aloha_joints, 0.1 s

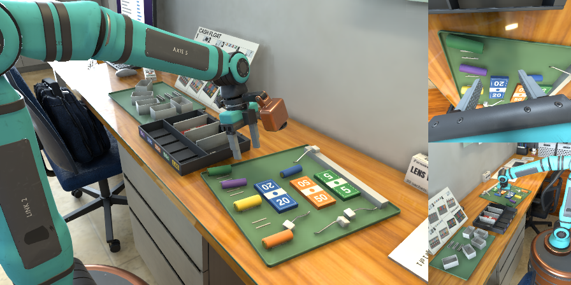R joints -19 -5 117 -20 67 93, 585 105 88, 13 -28 -95, 92 39 1, 72. Camera 198 -577 561, 34 80 -50, 92 -39 0
[-0.328, -0.082, 2.038, -0.342, 1.174, 1.627, 0.66]

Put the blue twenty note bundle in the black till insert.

[-0.251, -0.033, 2.033, -0.426, 1.217, 1.860, 0.66]
